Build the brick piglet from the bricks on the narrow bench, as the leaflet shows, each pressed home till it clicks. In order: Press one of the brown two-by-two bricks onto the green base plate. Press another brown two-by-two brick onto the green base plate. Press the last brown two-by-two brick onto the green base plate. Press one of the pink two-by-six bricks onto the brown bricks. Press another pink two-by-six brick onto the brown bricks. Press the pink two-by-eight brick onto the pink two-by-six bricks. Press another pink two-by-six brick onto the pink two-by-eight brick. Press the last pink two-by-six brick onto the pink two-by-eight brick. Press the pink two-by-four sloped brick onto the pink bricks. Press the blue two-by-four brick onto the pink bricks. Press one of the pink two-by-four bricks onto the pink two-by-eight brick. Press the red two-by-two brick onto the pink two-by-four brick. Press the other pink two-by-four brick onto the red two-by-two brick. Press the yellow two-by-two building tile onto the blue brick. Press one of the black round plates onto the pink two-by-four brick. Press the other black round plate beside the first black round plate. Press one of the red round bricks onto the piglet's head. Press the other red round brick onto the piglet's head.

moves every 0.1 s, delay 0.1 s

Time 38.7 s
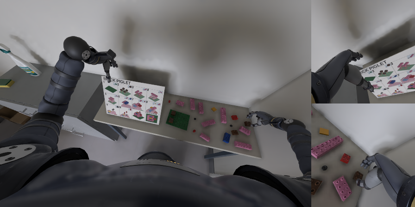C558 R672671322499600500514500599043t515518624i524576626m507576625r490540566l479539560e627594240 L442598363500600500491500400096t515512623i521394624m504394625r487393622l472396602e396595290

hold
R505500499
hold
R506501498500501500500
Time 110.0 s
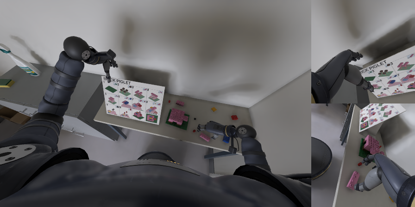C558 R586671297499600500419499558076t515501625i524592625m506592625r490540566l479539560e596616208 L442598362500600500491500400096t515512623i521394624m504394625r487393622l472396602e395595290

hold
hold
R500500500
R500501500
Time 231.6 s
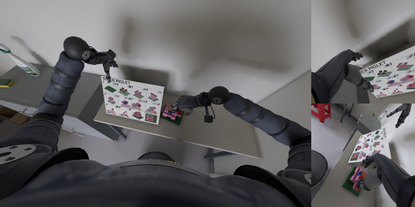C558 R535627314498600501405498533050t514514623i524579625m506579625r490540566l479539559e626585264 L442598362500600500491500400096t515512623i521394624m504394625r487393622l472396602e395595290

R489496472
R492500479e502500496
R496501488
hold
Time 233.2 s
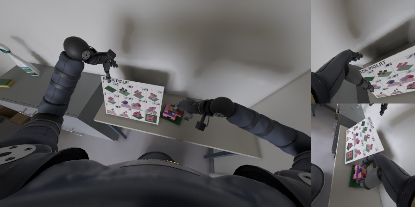C558 R537628314493600499433496574045t515517624i523577625m506578625r490540567l479539560e626589257 L442598362500600500491500400096t515512623i521394624m504394625r487393622l472396602e395595290

R511516522499530502500
R510518520499530502500
R509520519499530502500
R509521518499530502500
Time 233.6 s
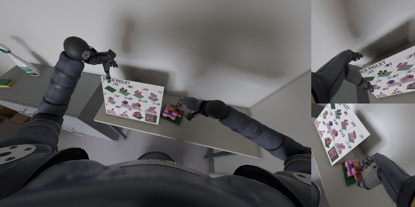C558 R542636325489599501477496597046t515516624i523577625m506578625r490540566l479539560e620598255 L442598362500600500491500400096t515512623i521394624m504394625r487393622l472396602e395595290

R508522517498530502500
R508523515498530502500e476525500
R506521513499528502500e476522501
R505519510499525502500
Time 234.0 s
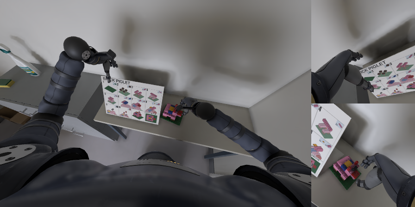C558 R545644331486599504516499599046t515516624i523577625m506578625r490540566l479539560e610609255 L442598362500600500491500400096t515512623i521394624m504394625r487393622l472396602e395595290

R504516507499520502500
R502513505499515501500
R501507503500508500500
hold
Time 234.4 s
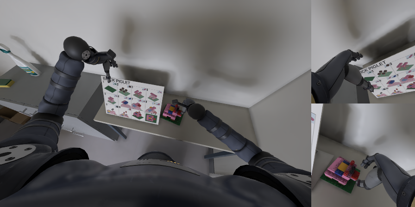C558 R546651334485599506542501591046t515516624i523577625m506578625r490540566l479539560e603614254 L442598362500600500491500400096t515512623i521394624m504394625r487393622l472396602e395595290

hold
hold
R500508501
R500517502
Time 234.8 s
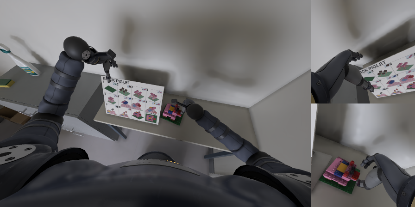C558 R546652334485599507542500591046t515516624i523577625m506578625r490540566l479539560e603614254 L442598362500600500491500400096t515512623i521394624m504394625r487393622l472396602e395595290

R500522501
R500522500t500503500i500497500m500497500
R500519500t500504500i500498500m500499500l500500499
R500514499t500503500i500497500m500497500
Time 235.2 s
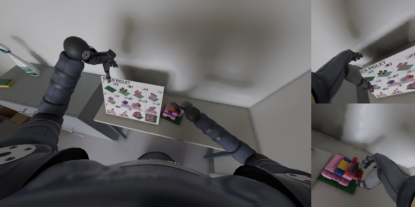C558 R546661335485599506542500591042t515518624i523575625m506576625r490540566l479539560e601616252 L442598362500600500491500400096t515512623i521394624m504394625r487393622l472396602e395595290

R500508500t500504500i500495500m500495500
R500504500t500504500
R500502500t500504500i500495500m500495500
Rt500504500i500495500m500495500
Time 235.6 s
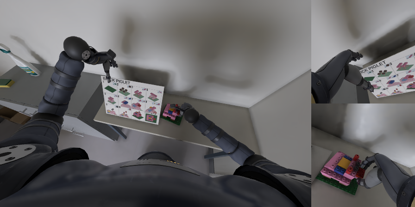C558 R546664335486599506542500591033t515523624i523570625m506571625r490540566l478539559e601616251 L442598362500600500491500400096t515512623i521394624m504394625r487393622l472396602e395595290

Rt500504500i500495500
Rt500504500i500501500m500495500
Rt500502500i500499500m500499500
Rt500506498i500496499m500498499r500500499l501500499
Rt501511497i500494499m500496498r500500497l501500497
R502500498m500495498e505497501
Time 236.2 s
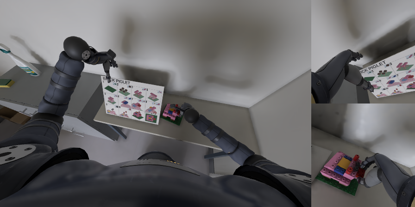C558 R546664335486599506542500591028t515525624i524568625m506568625r490540565l479539558e601616251 L442598362500600500491500400096t515512623i521394624m504394625r487393622l472396602e395595290

R505500495t501511498i499494499m500494498r500500497
R509500492r500500497l501500498
R512500488l501501498
R514500486r500500497l500500498
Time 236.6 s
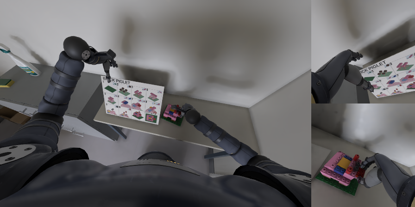C558 R550664331486599507542500591027t516526624i524568626m506568625r490540561l479540555e605614249 L442598362500600500491500400096t515512623i521394624m504394625r487393622l472396602e395595290

R514500486r500500497l500500498
R512500488
R509500491r500501498l500501498
R506500494
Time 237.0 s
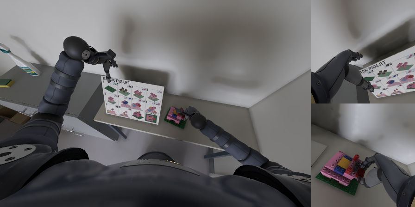C558 R555664326485599507542500591027t516525624i524568626m506568625r490540558l479540553e610611244 L442598362500600500491500400096t515512623i521394624m504394625r487393622l472396602e395595290

R504500497t500508498i500495499m500496499
Rt500503500i500498500m500499500r500499500l500499500
Rt500499500i500501500m500501500r500499501l500499501
Rt500498500i500502500m500502500
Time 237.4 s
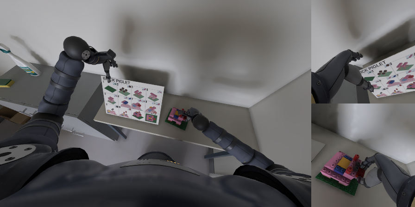C558 R556663325485599507542500591030t516524625i524569626m506569625r491539558l478540553e611611243 L442598362500600500491500400096t515512623i521394624m504394625r487393622l472396602e395595290

Rt500497500i500504500m500503500
Rt500496500i500505500m500504500
Rt500493500i500508500m500508500r500500502l500500503
Rr500501505
Rt499496500l501499503
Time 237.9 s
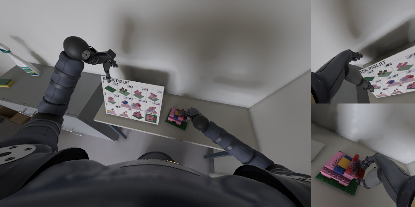C558 R556664325485599506542500591044t516518625i524577626m506576625r491540561l478539555e611611243 L442598362500600500491500400096t515512623i521394624m504394625r487393622l472396602e395595290

Rr500500503l501499503
Rr500500502
Rr500500502l500500502
hold
Rr499500502
Rl500500501
hold
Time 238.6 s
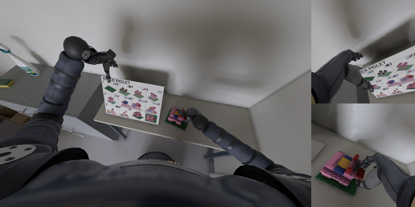C558 R556664326485599506542500591047t515516625i524578626m506578625r490540566l478539559e611611243 L442598362500600500491500400096t515512623i521394624m504394625r487393622l472396602e395595290

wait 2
R504493498
R508485496t500497500i500503500m500503500
R512474494
R515465492t500497500m500503500
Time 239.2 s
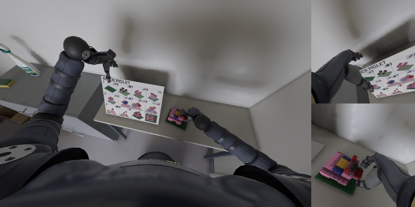C558 R559657324485599507542500591051t515514625i524580626m506580625r490540566l478539560e614608242 L442598362500600500491500400096t515512623i521394624m504394625r487393622l472396602e395595290

R518457489t500496500i500503500m500503500e525474497
R519453485t500496500i500503500m500504500e528469496
R517453483t500495500i500504500m500504500e526468495
R514457484i500504500m500504500e522469495
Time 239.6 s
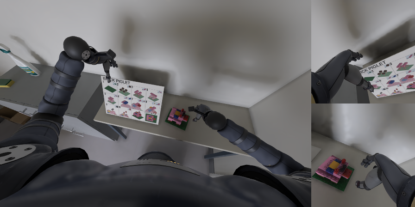C558 R566640319486599507542500591058t515510625i524583626m506583625r490540566l478539560e625595240 L442598362500600500491500400096t515512623i521394624m504394625r487393622l472396602e395595290

R511465486t500496500i500505500m500504500
R507475489
R504487493
hold
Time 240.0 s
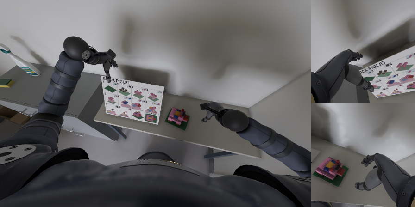C558 R570627314486599507542500591066t515506625i524588626m506588625r490540566l478539560e631586238 L442598362500600500491500400096t515512623i521394624m504394625r487393622l472396602e395595290

hold
hold
hold
hold
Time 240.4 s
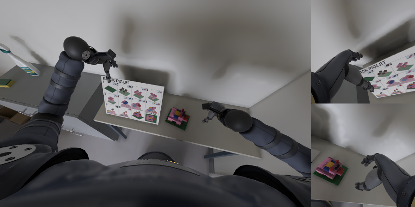C558 R570627313485599506542500591067t515506625i524588626m506588625r490540566l478539560e631586238 L442598362500600500491500400096t515512623i521394624m504394625r487393622l472396602e395595290

hold
hold
hold
hold
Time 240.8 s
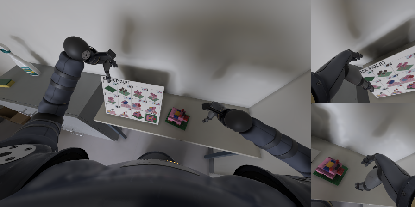C558 R570627313485599506542500591067t515506625i524588626m506588625r490540566l478539560e631586238 L442598362500600500491500400096t515512623i521394624m504394625r487393622l472396602e395595290

hold
hold
hold
hold
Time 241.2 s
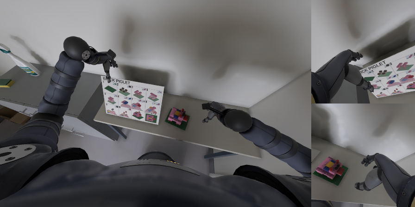C558 R570627313485599506542500591067t515506625i524588626m506588625r490540566l478539560e631586238 L442598362500600500491500400096t515512623i521394624m504394625r487393622l472396602e395595290

done
